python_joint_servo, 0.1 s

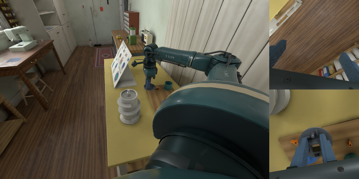R joints 27 87 -28 93 -93 89 -43, 378 -539 954, 0 0 -100, 73 -69 1, 24. L joints 156 8 -130 64 -24 105 -140, 408 81 1344, 0 0 -100, 0 100 0, 110. Torso joints 403. Base. Head -50 38. Camera 85 -66 1344, 51 -60 -62, -76 -64 0
right.servo_j([0.474, 1.523, -0.484, 1.616, -1.619, 1.560, -0.748])
right.gripper.move(0.024)
left.servo_j([2.731, 0.143, -2.265, 1.117, -0.416, 1.833, -2.442])
left.gripper.move(0.110)
torso.move(0.403)
base.move(0.000, 0.000, 0.000)
head.move(-0.870, 0.663)

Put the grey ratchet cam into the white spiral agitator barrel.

right.servo_j([0.639, 1.383, -0.426, 1.686, -1.696, 1.807, -0.688])
right.gripper.move(0.018)
head.move(-0.868, 0.663)
